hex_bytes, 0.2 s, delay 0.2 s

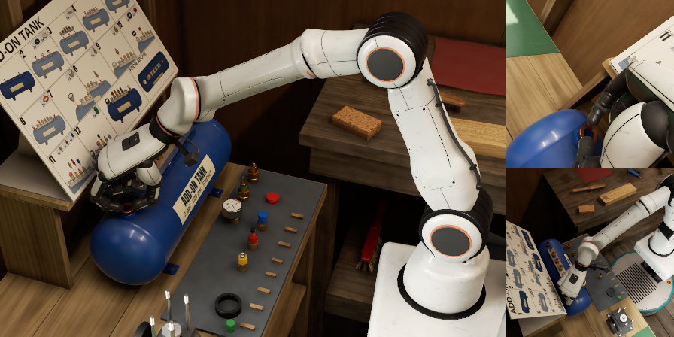R -257 1065 1185, -8 100 3, -98 -7 -19, 9, tips 25 44 154, 26 85 157, 9 63 91, -15 60 81, -31 59 74. Base. Camera 1263, 0 63 78, 100 -1 0

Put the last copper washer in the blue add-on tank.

8017FD7F4800800800FFF800800800800800800800800800800800800800800800800800800
